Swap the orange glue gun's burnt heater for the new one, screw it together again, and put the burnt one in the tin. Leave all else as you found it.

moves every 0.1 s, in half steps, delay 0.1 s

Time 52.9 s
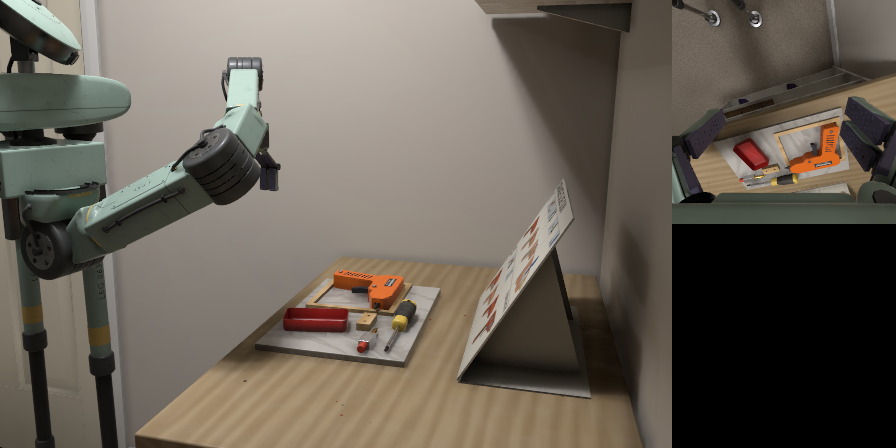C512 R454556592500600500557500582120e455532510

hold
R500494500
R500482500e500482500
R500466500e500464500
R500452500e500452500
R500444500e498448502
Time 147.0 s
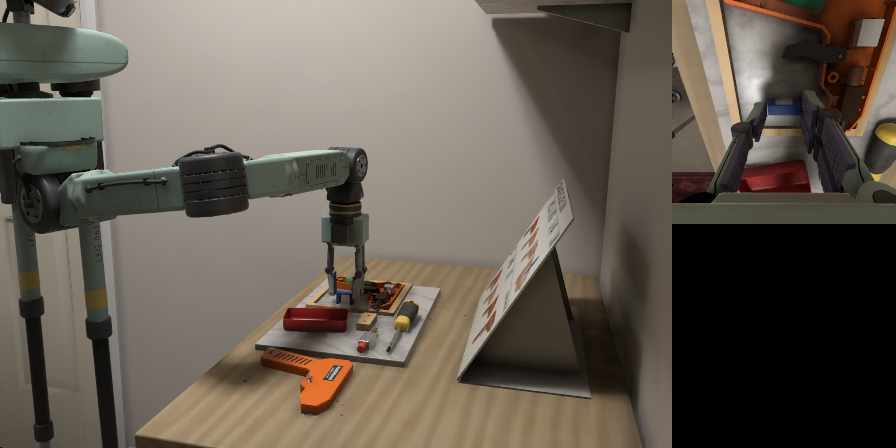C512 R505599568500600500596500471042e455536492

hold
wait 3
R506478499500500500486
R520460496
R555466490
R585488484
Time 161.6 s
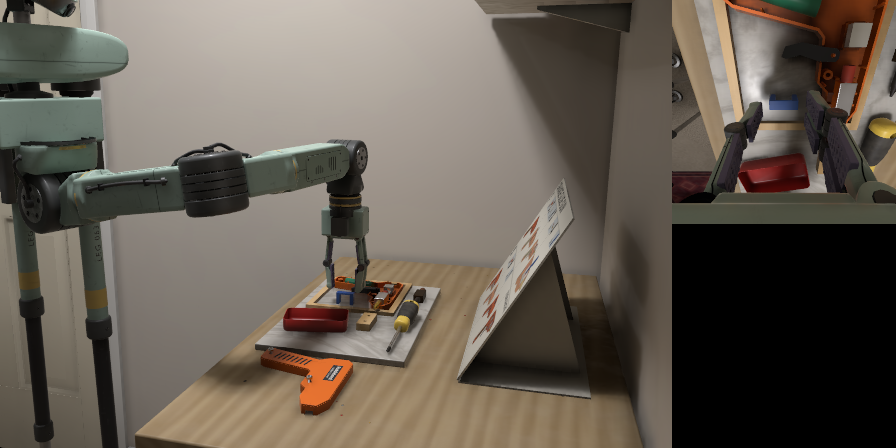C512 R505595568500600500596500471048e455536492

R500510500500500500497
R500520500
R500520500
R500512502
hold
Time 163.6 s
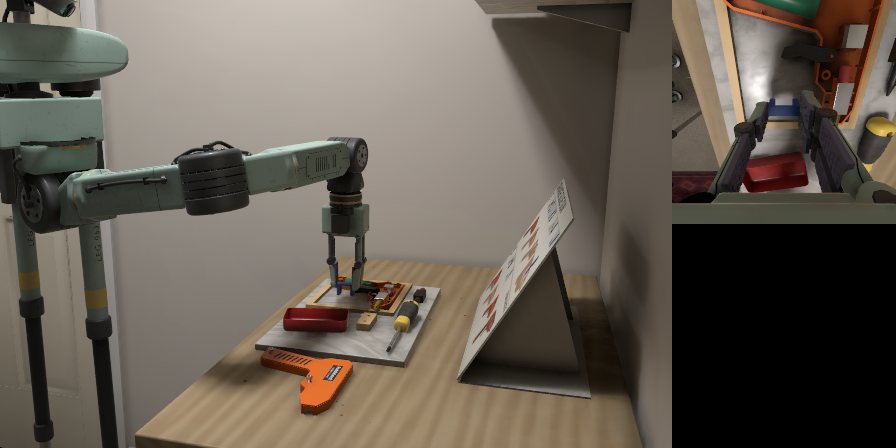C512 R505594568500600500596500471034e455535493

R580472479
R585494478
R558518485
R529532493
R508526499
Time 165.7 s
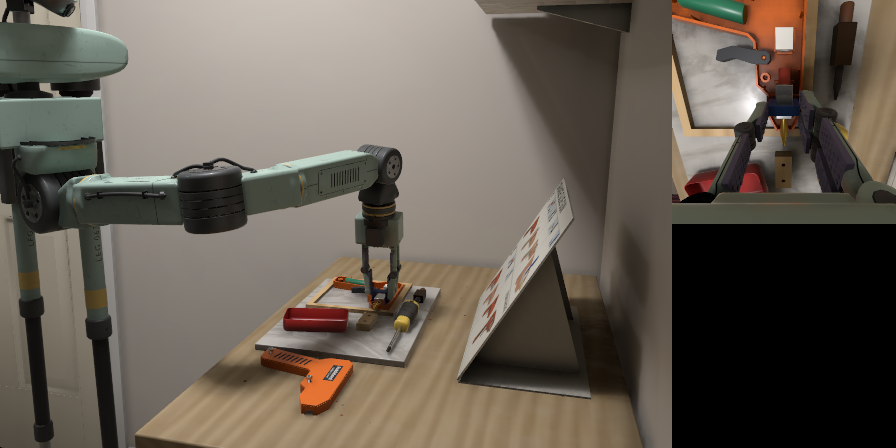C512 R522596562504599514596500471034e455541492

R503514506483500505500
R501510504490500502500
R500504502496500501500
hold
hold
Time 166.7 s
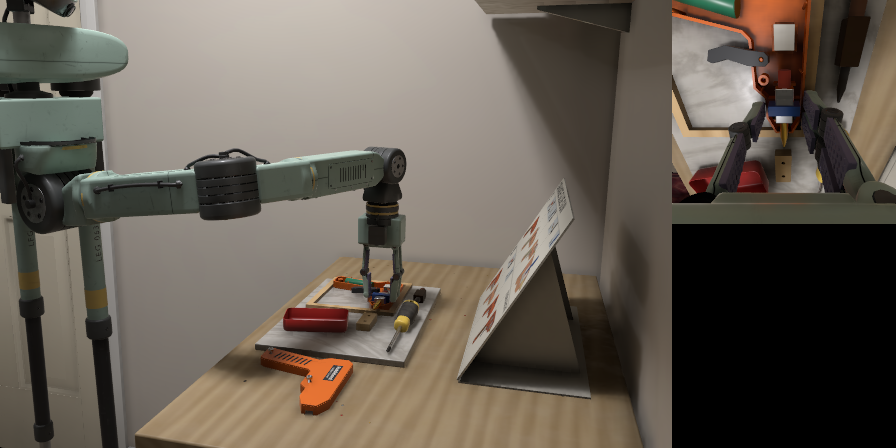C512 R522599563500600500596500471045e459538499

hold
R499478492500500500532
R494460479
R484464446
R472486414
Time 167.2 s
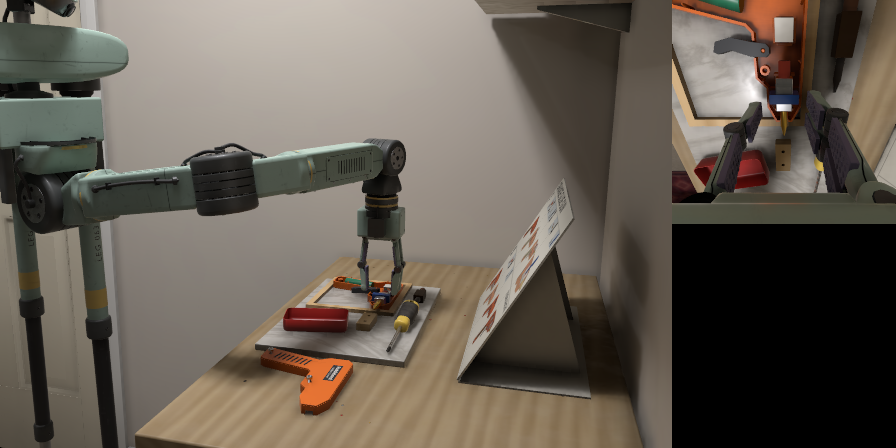C512 R521593560500600500596500471053e458536498

R468498392
R465500388
R465500388
R466500392
R466500392
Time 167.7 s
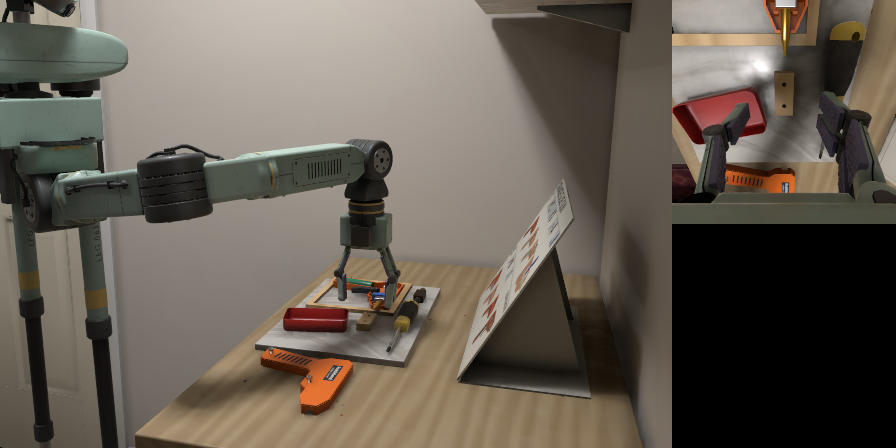C512 R513593533501600500596500471076e444535478

R466500392e434512441
R466502392e433514445
R465504388e430508450
R466508390
R466512392
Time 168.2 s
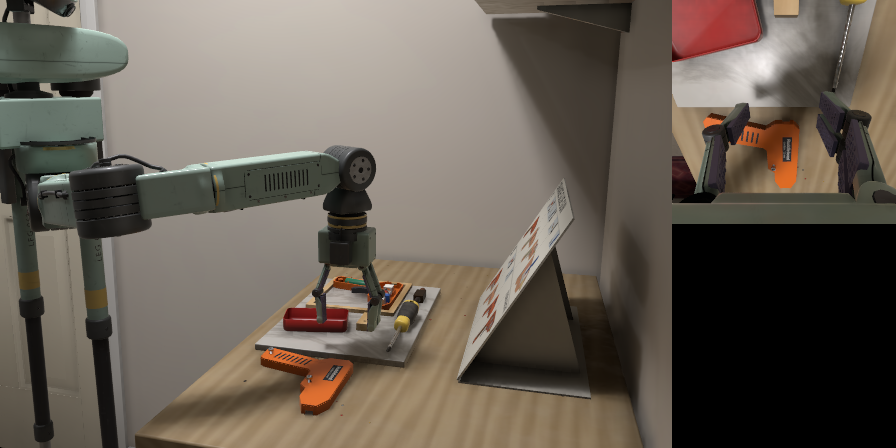C512 R504593505500600500596500471076e426537463

R469520396
R469526398
R473524420
R481518442
R490510469
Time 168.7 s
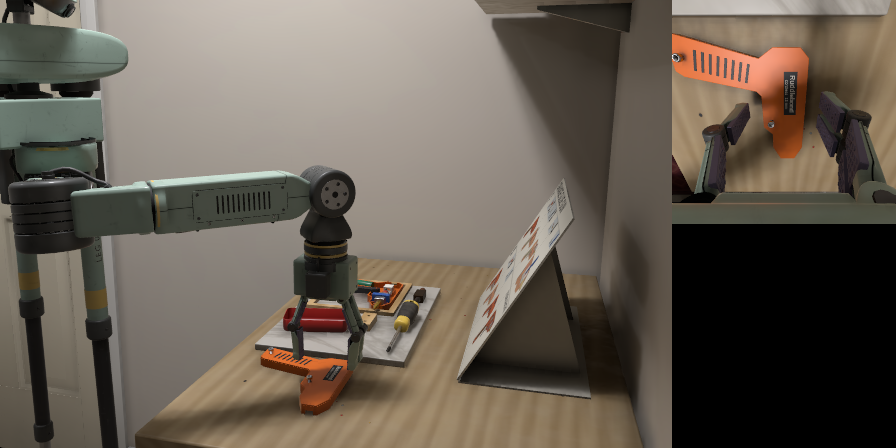C512 R496598482500600501596500471076e410540455

hold
hold
hold
hold
R500514502500500500492
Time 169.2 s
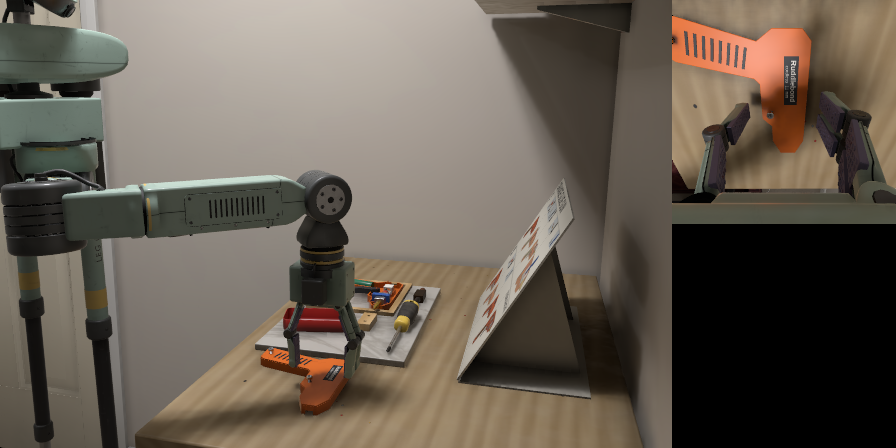C512 R495599478500600500596500471076e408541454

R500528502
R500530502
R500520500
hold
hold
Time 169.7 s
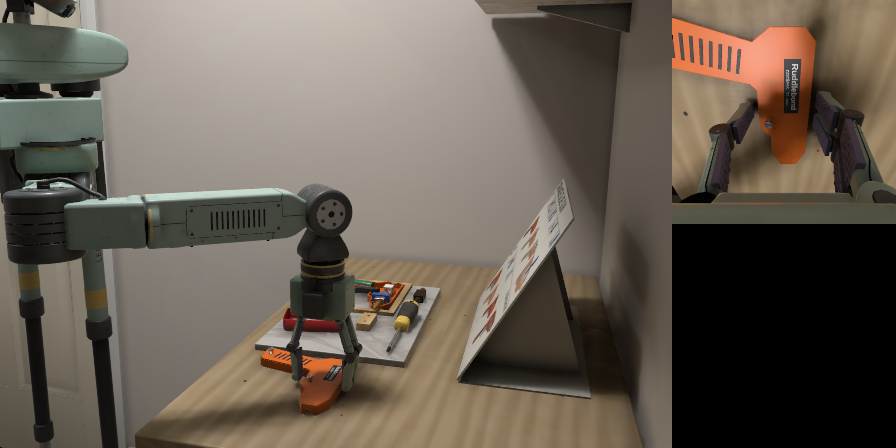C512 R495604479500600500596500471068e408543454

R500500500
R500500500500500500460
R500500500500500500460
R500500500500500500460
R500500500500500500460
R500500500500500500460
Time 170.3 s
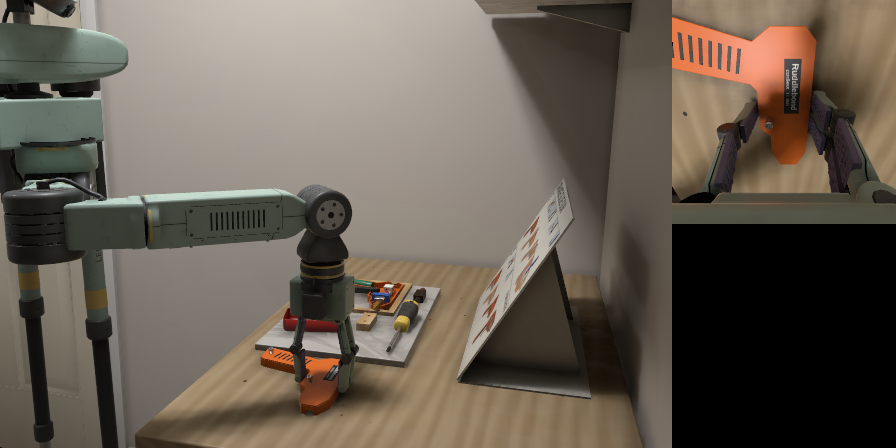C512 R495604479500600500596500471056e408543454

R500500500500500500490
R500500500500500500490
R500500500500500500490
hold
hold
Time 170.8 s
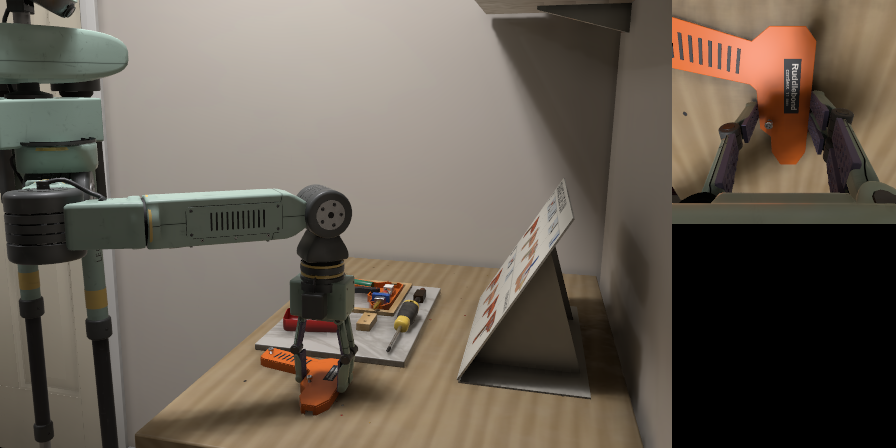C512 R495604479500600500596500471056e408543454

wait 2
R500470500
R501440504
R506420523
R515426550
R525454583
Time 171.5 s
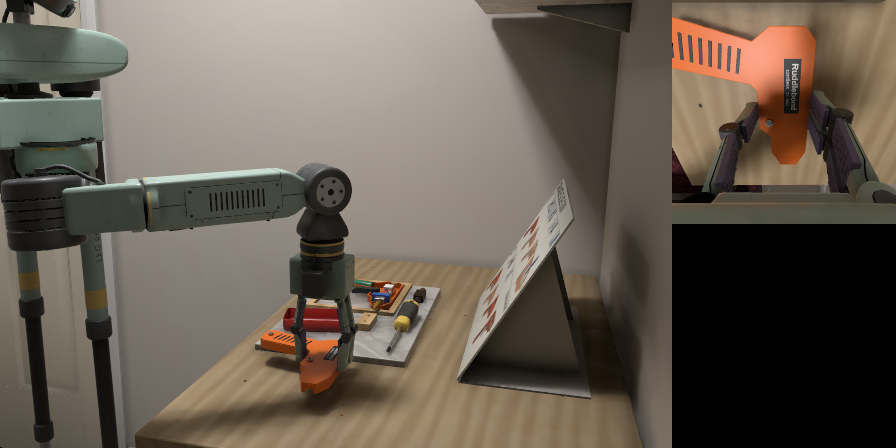C512 R495595480500600500596500471055e409538454

R534482608
R535500622
R536500619
R537498623
R537500621
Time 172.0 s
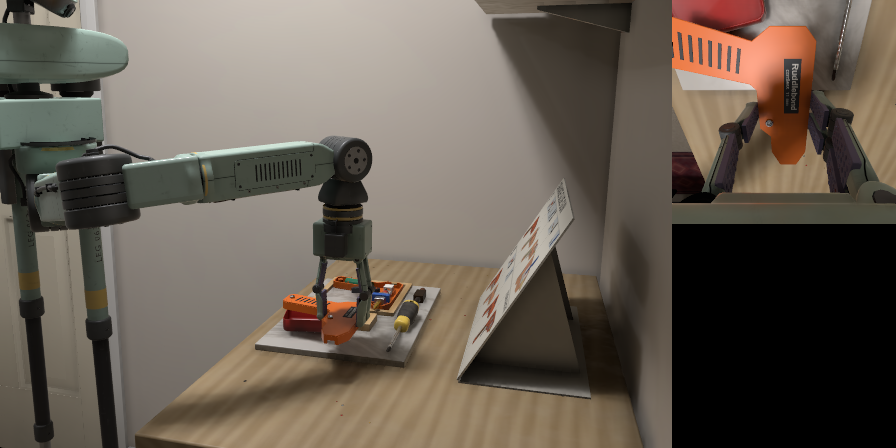C512 R503589507500600500596500471055e425533463

R537500621
R536500617
R537500623
R536500619
R536500619e564508582
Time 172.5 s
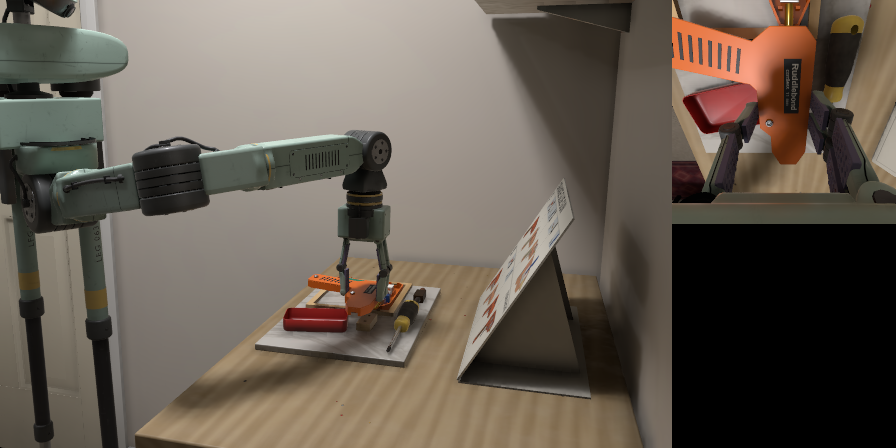C512 R513589538499600500596501471055e444532480

R536500617
R535500622
R533504612
R525524581
R514546544
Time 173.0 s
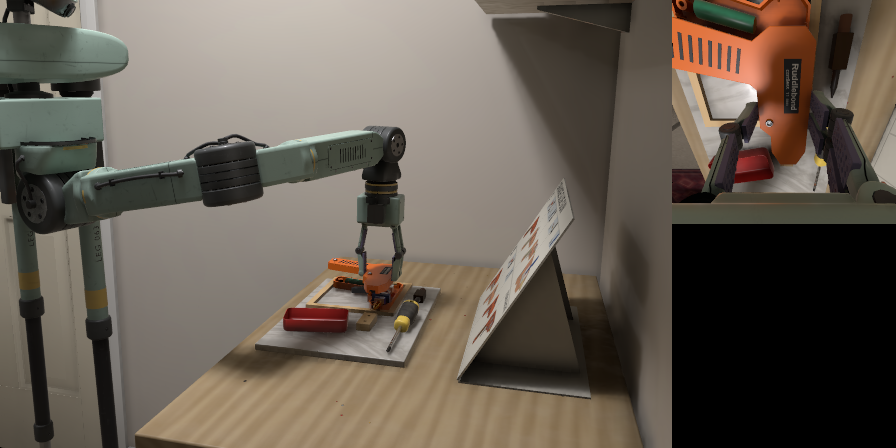C512 R522589569499600500596501471055e460533504

R507544515
R500526502
R500512498
R500510498
hold
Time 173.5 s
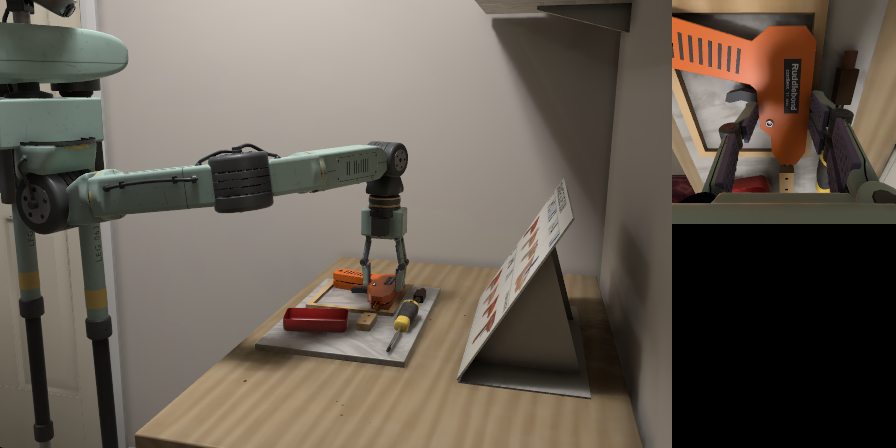C512 R524597574500600500596500471055e462537508

hold
hold
hold
R500502500500500500513
hold
hold
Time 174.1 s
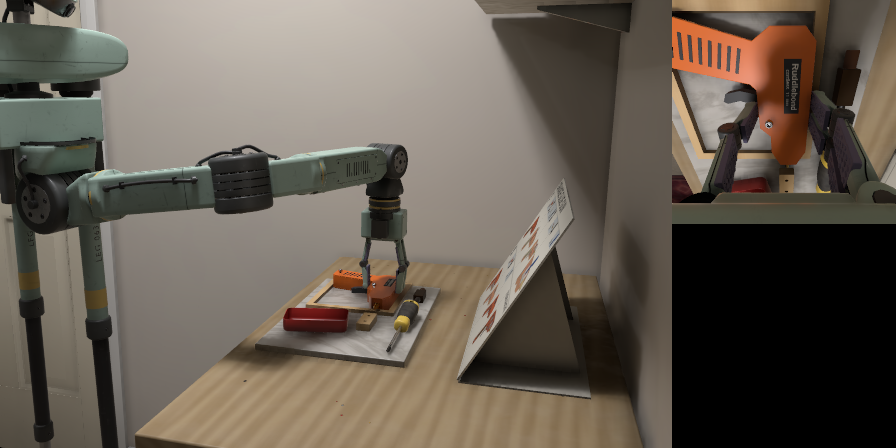C512 R524598574500600500596500471057e463538508

hold
hold
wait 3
R502476491500500500482
R506454477
R515462438
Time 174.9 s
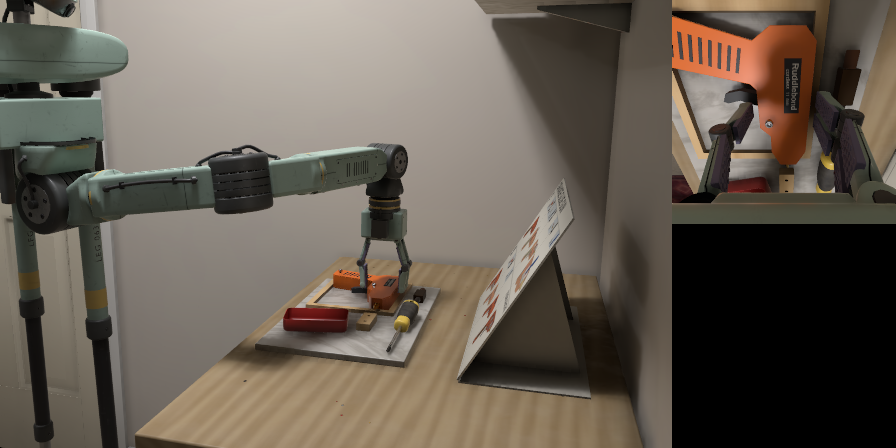C512 R524597574500600500596500471068e462537508

R521488405
R527502381
R525502383
R522502400
R516502430
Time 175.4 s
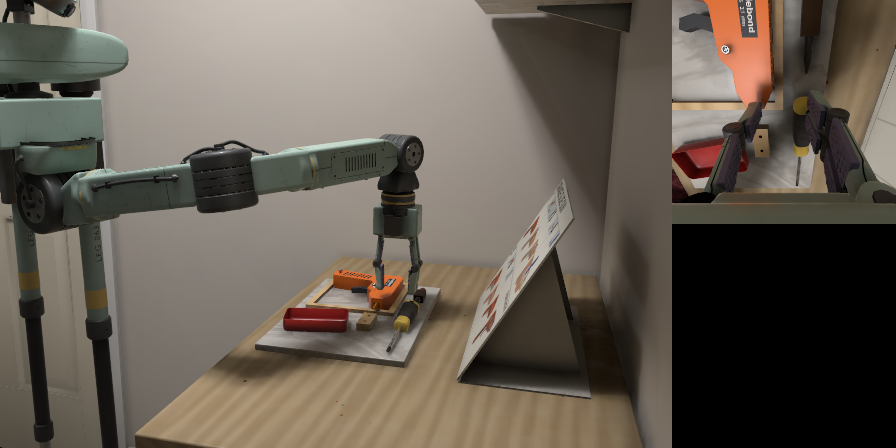C512 R529592551500600500596500471051e457535496

R509502462
R503500485
hold
hold
hold
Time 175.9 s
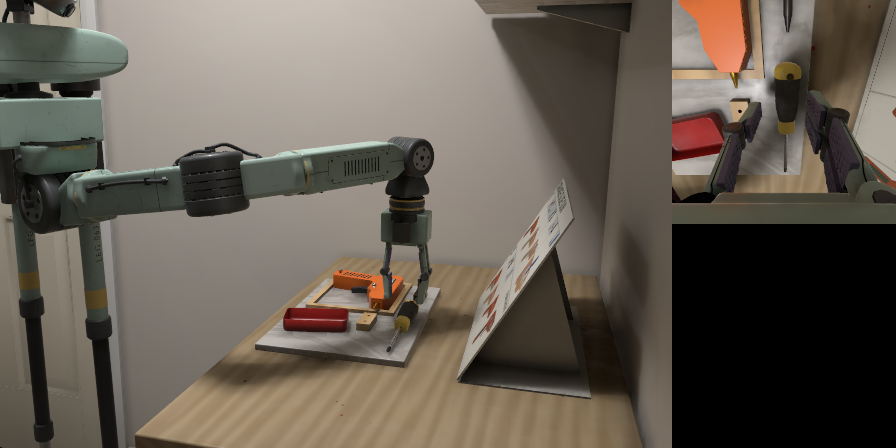C512 R532592541500600500596500471051e455536493

R504518499500502500496
R508536497
R506548497
R502544498
R500534500
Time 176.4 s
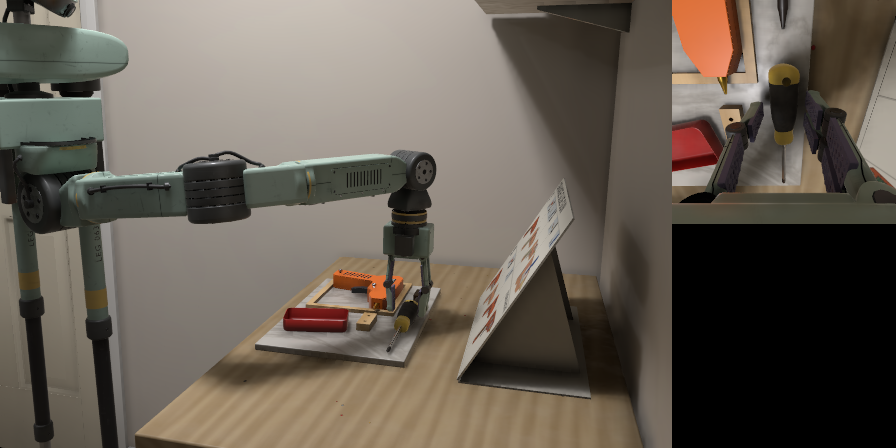C512 R533599541500600500595500470047e456539493

R500522500
hold
R500502500
hold
R500500500500500500460
R500500500500500500460
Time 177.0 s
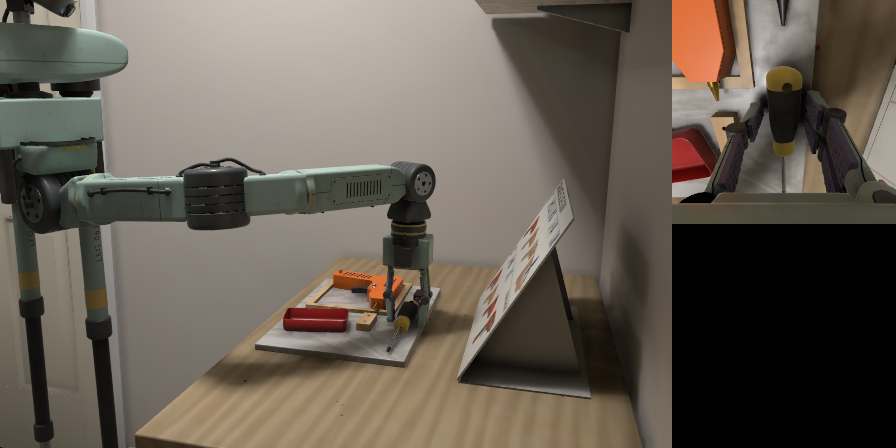C512 R533603540500600500595500470047e456541493

R500500500500500500460
R500500500500500500461
hold
hold
hold
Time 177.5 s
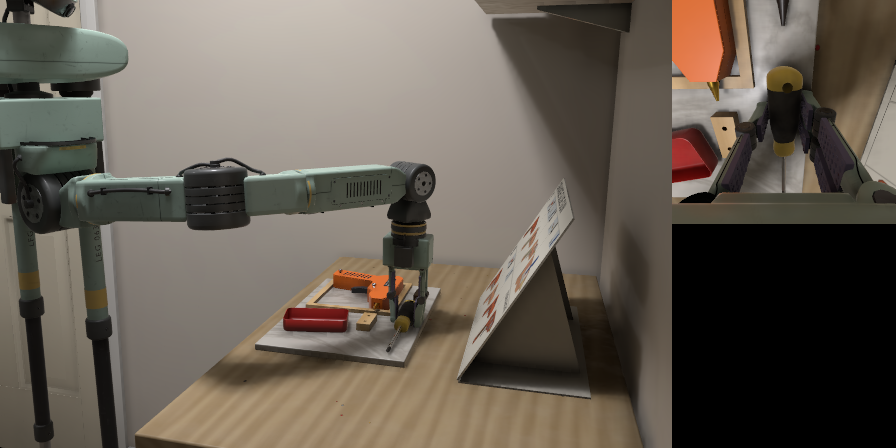C512 R533603540500600500595500470033e456541493

hold
hold
hold
R500472500
R498444502500502500500
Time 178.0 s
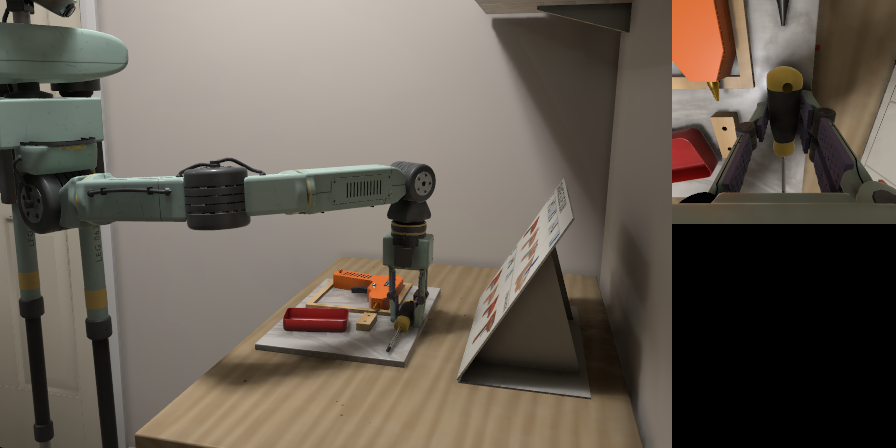C512 R533603540500600500595500470032e456541493

R498430511506514497500
R494436521513532494500
R492448534522552488500
R488456543528564485500
R486460547529572480500
